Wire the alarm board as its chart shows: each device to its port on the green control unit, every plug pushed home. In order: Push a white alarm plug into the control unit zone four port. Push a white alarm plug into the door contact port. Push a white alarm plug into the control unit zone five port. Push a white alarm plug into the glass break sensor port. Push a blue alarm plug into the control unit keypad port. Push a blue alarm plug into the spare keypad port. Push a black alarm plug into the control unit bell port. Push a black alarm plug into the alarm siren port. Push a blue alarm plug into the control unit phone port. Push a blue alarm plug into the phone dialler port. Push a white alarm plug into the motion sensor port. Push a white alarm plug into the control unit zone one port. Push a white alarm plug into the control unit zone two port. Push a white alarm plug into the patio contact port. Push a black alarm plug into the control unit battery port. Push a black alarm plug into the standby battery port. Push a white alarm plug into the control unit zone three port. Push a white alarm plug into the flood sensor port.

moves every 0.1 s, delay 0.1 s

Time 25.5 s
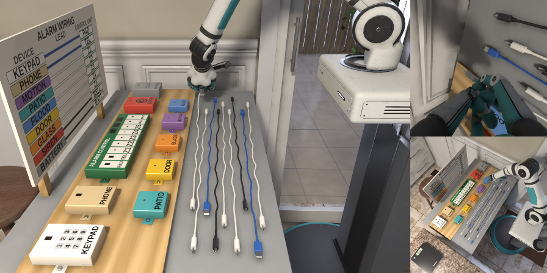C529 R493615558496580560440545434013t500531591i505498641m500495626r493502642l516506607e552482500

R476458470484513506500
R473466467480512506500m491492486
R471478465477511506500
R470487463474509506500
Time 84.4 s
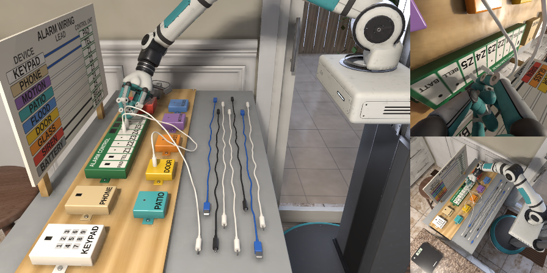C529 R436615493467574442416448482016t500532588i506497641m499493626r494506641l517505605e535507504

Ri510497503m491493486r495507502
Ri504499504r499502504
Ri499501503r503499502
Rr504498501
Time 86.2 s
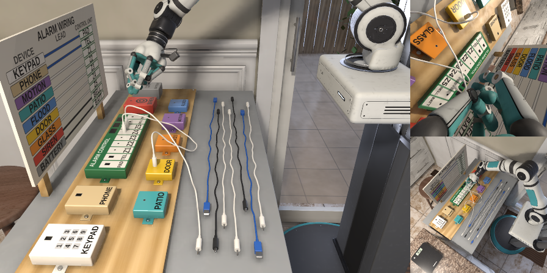C529 R449587477463573442407473525020t500531588i513496646m499492626r491512647l517505605e552480493

R526494452486522477500
R525498452487521477500
R524499453487521477500
R525499453488522477500
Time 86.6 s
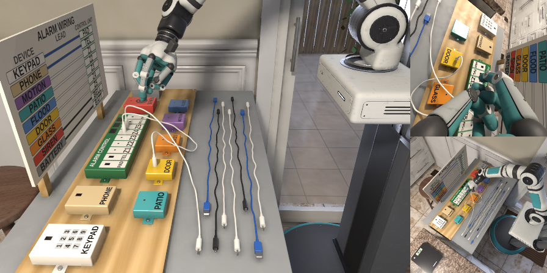C529 R462583453468573439422517560020t500532589i513496646m499492626r491512647l517505605e560472482

R526499453489522476500
R526498452489522476500
R526500452489522476500
R526503451490521476500
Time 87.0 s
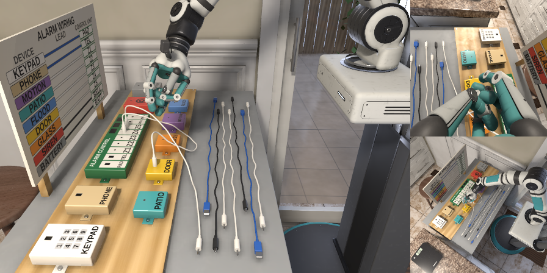C529 R472583434473573437453547575020t500532588i513496646m499492626r491512647l517505605e564469476

R525508451491521475500
R524519455492521474500
R522529460494521473500
R519538464496520473500
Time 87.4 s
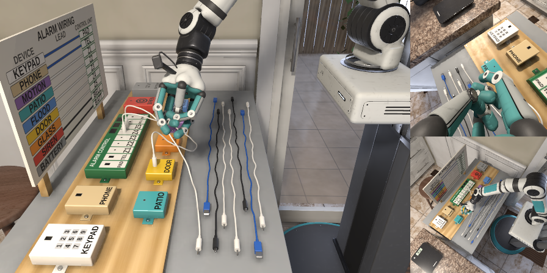C529 R484590410481574435507567574020t500532589i513496646m499492626r491512647l517505605e563471466

R517545468497520474500
R516548470498519476500
R516546471500516479500
R514539476501509486500
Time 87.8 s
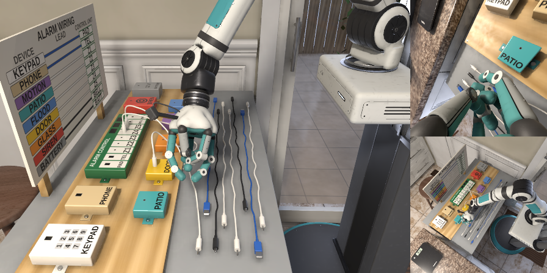C529 R490608397491577437548559565020t500532589i513496646m499492626r491512647l517505605e555479458

R510529482501502493500
R506516490500500497500
R504506497
hold
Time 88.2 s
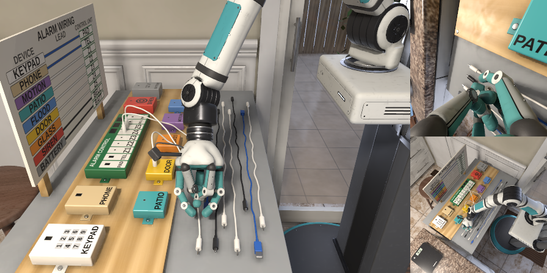C529 R495622388498579438561550562020t500532588i513496646m499492626r491512647l517505605e549488450

R501499501
hold
hold
R501502498
R500505494
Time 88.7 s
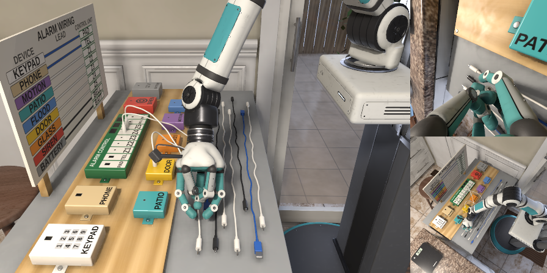C529 R495622388498579438561550561020t500532589i513496646m499492626r491512647l517505605e549488450

R500508490500501500500
R500510488500503500500
R500509490
R500506493
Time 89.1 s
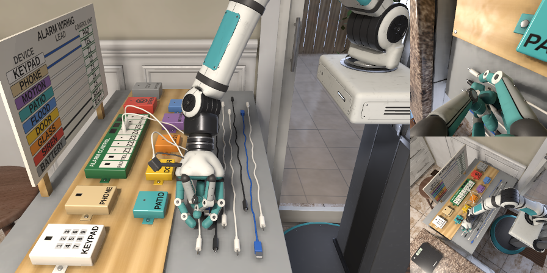C529 R495626384497579438562550560020t500532588i513496646m499492626r491512647l517505605e547491447

R501506496
R501506497
R502505499
R503504500
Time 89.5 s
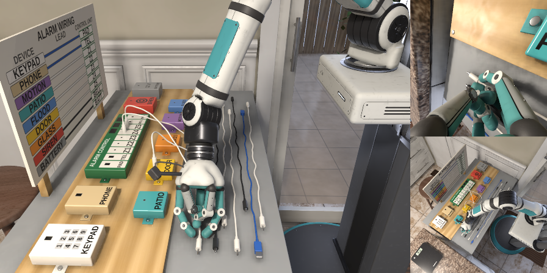C529 R495629381496579438563550560020t500532589i513496646m499492626r491512647l517505605e546494445

R503502501
Ri501500501r501501501
Ri502502502r501503501
Rr501505502
Ri492506498r508493496
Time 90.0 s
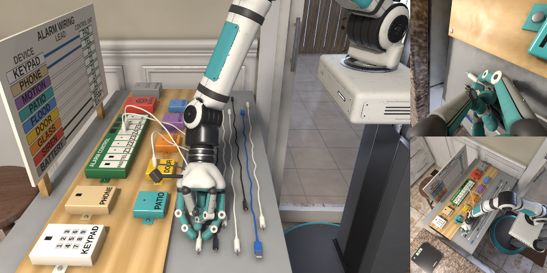C529 R495630381496579438563550560019t500532588i512495646m499492626r492510646l517505605e546495445

Ri484507490r511487490
Ri486506490r509488490
Rr508492492
Ri493506495r507495495
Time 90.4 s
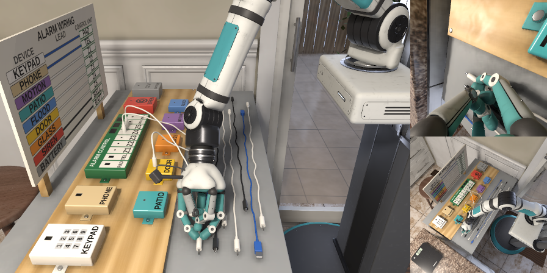C529 R495631381496579438563550560014t500532589i505496643m499492626r495504643l517505605e546495445

Ri494506495r508495494
hold
hold
hold
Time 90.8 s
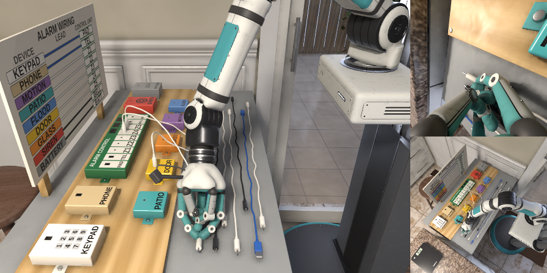C529 R495631381496579438563550560014t500532588i505497643m499492626r496504643l517505605e546495445

hold
Ri486506489r510488488
hold
hold
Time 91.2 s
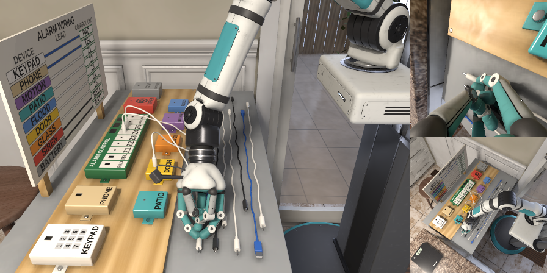C529 R495631381496579438563550560014t500532589i505496643m499492626r495504643l517505605e546495445

Ri487508489
hold
hold
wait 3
R501486505500501501500
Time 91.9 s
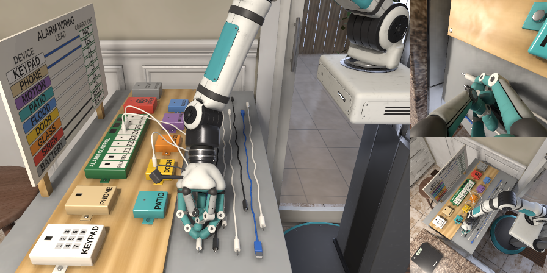C529 R495631381496579438563550560014t500532589i504495643m499492626r495503642l517505605e546495445

R501471511499500504500
R499457521498493513500
R497450528497486521500
R494450531498484526500
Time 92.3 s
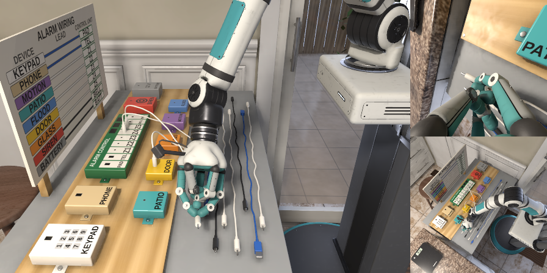C529 R494614389488575435546562564014t500532588i504495643m499492626r495503642l517505605e554482453

R493455530499483528500
R494459528501483529500
R494461527502484529500
R494465529504485530500
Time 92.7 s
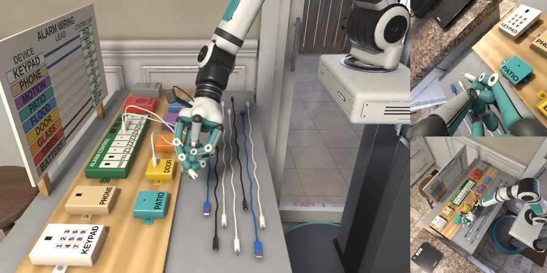C529 R491597400475568431505572570014t500532588i504495643m499492626r495503642l517505605e562473461

R493470532506486530500
R492477534508487529500
R491483536509488528500
R490490538511490527500
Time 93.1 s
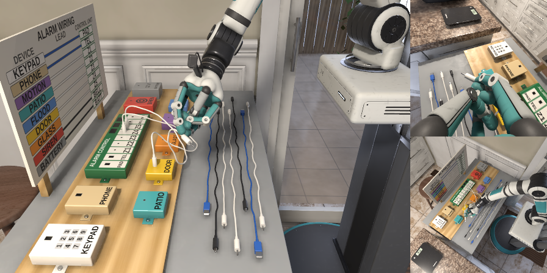C529 R487585414460561431461557572014t500532589i504495643m499492626r495503642l517505605e571466469

R490495540513491527500
R490498540515492526500
R490499541516492526500
R490499541518493525500
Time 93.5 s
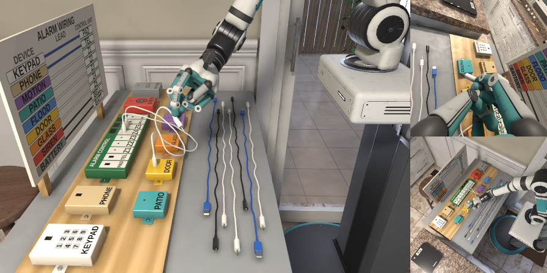C529 R481583431446555436435520573014t500532588i504495643m499492626r495503642l517505605e573465475

R490499542519494524500
R489500543521494524500
R489503544522494523500
R489511543524495520500
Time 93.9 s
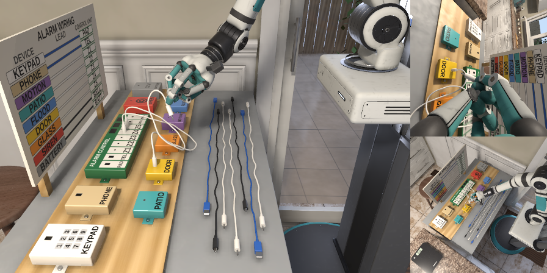C529 R475584453431549447429468563014t500532589i504495643m499492626r495503642l517505605e570466482

R489522542525495518500
R491536535525493514500
R493547528523493510500
R495544520516495505500
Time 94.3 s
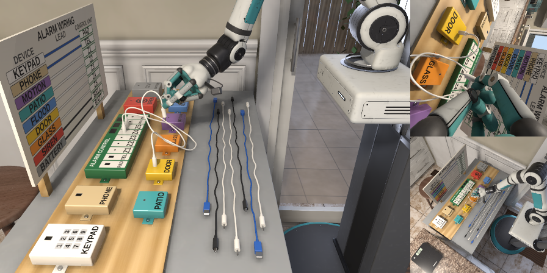C529 R470599469425551458435434537014t500532588i504495643m499492626r495503642l517505605e558474488

R498534513508498501500
R500519508
R501508503501501499500
R500502501
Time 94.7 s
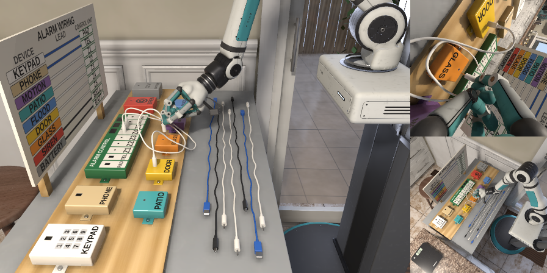C529 R469609473425553460434431532014t500532589i504495643m499492626r495503642l517505605e551480490

hold
hold
hold
R498502500496500500500
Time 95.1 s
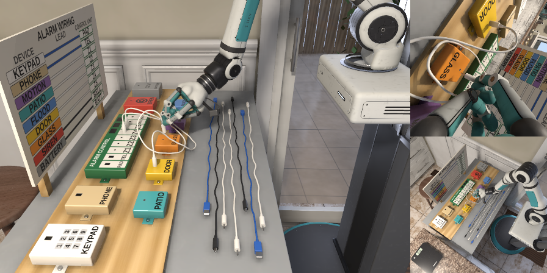C529 R469610472425554461434432532014t500532588i504495643m499492626r495503642l517505605e551481490

R496506500494500500500
R496507500496500500500
R497505501
R502504502500500498500
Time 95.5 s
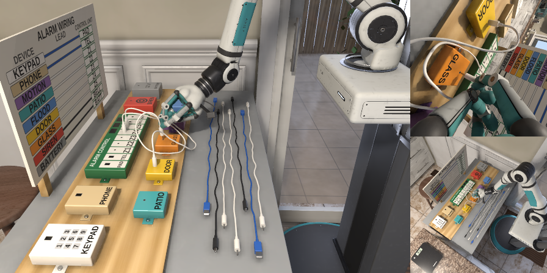C529 R467613472425551458434434535014t500532589i504495643m499492626r495503642l517505605e547485492

R505502503502500496500
R505501502503499495500
R504502501503499493500
R502502501505500491500
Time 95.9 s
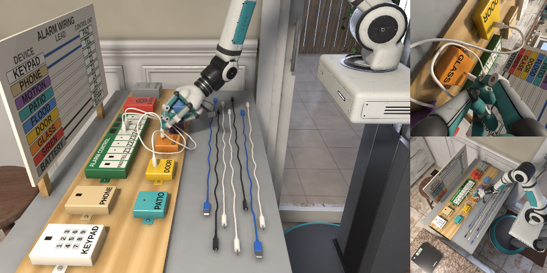C529 R468614473429557459430437533014t500532588i505496643m499492626r495504642l517505605e549483491

R500501500506500489500
R500501499506499488500
R501501500506499488500
R500500501504500493500
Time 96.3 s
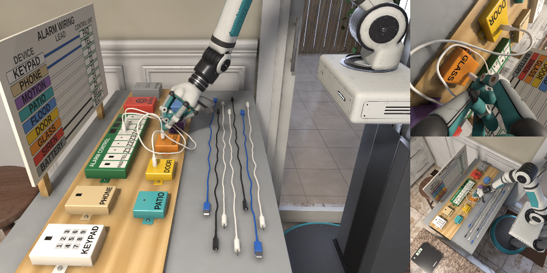C529 R468614473441572464419448527014t500532589i506496643m499492626r496505642l517505605e552479488

R501500501
hold
hold
R501503500
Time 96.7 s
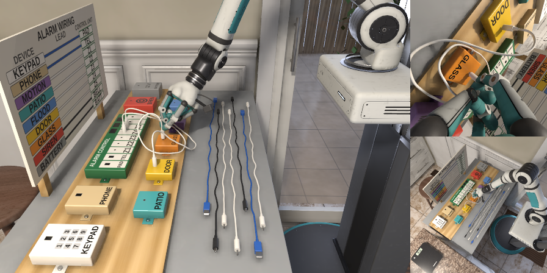C529 R468614473442574465418449526014t500532589i506496643m499492626r496505642l517505605e553479487

R501505501
R502508501
R503509501
R503509500
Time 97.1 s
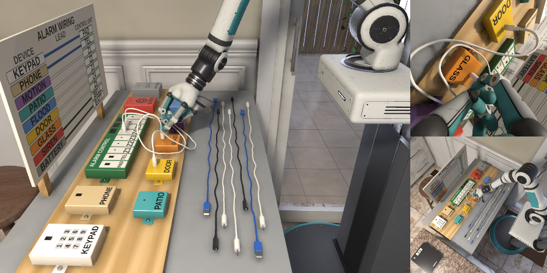C529 R468616473442574465419448526015t500532588i507498644m499492626r497507643l517505605e552479488

R503510500
R502510501
R502508501
hold
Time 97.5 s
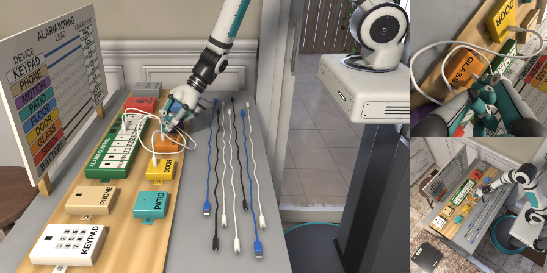C529 R468617473442573465419448527016t500532589i508499644m499492626r498507643l517505605e551481488

R501507500
R500503499
R499499499
R499497499
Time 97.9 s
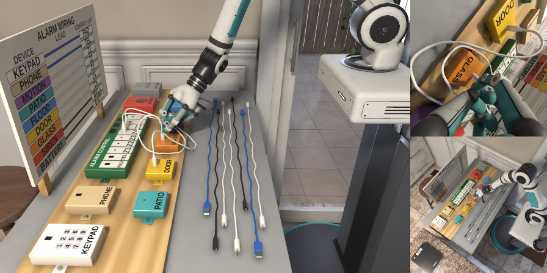C529 R468617473442573465419448527015t500532588i508498644m499492626r497507643l517505605e551481488

R499495500
R500495500
hold
Ri487509490r512490489
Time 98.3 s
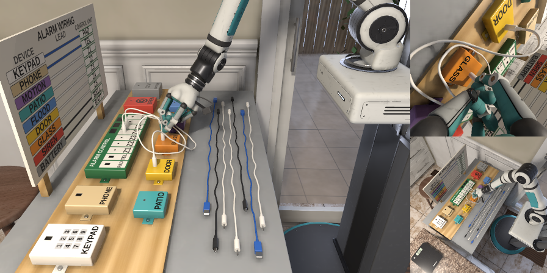C529 R468616473443574465418449526015t500532589i505495643m499492626r494503642l517505605e552480487

hold
Ri504499500r498504501
Ri508497501r495507501
Ri508497501
Ri510498502r493509503
Ri504501502r498504503
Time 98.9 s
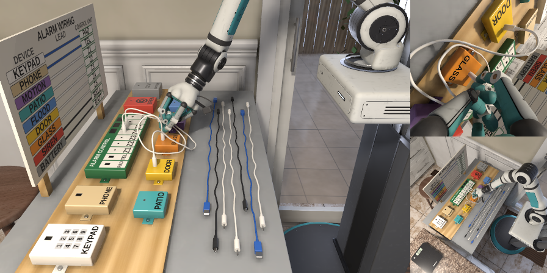C529 R468615473442574465418449526018t500532588i510493643m499492626r491508643l517505605e552479487

Ri501502503r501501503
Ri499503502r503499502
hold
Rr502499500
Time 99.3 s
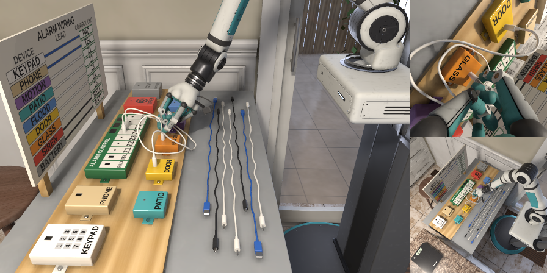C529 R468616473442574465418449526021t500532589i514494646m499492626r490512647l517505605e552479487

hold
hold
hold
R510492507500501500500
R518483515
